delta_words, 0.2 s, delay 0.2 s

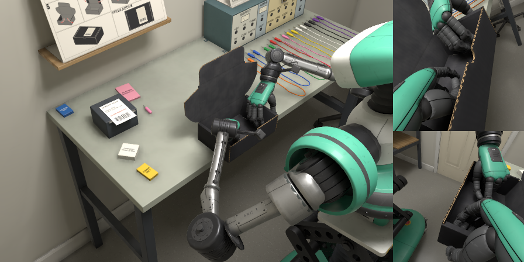R 241 983 1094, 25 93 -26, -74 0 -68, 36, tips 15 22 125, 21 72 126, 4 73 126, -13 73 121, -27 74 109. L 113 1007 1007, 0 100 10, -19 10 -98, 0, tips 33 -78 95, 29 -109 122, 5 -40 64, -10 -38 59, -22 -37 55. Base. Camera 1862, 0 68 73, 100 0 0

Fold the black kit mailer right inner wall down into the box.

R right 5 up 1 away 6 tipnear 2 tipleft 1 close 7t500507500i500497500m500501500r500502500l500493500 L down 12 near 3 tipnear 3 tipleft 1t500500500i498513503m500500501r500501500l500500501 B500500500
